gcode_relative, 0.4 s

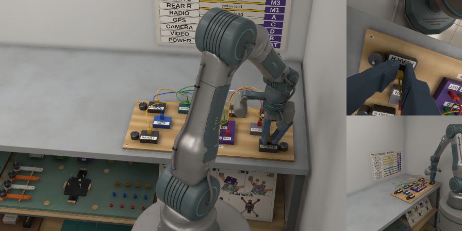R 274 -320 826, 6 5 -100, 33 94 7, 11. Base. Camera -833 223 1964, 74 -17 -65, -24 -97 -3

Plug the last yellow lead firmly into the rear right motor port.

G91 G1 X-0.9 Y2.4 Z-13.9 A1.1 B1.3 C0.1 S0.0
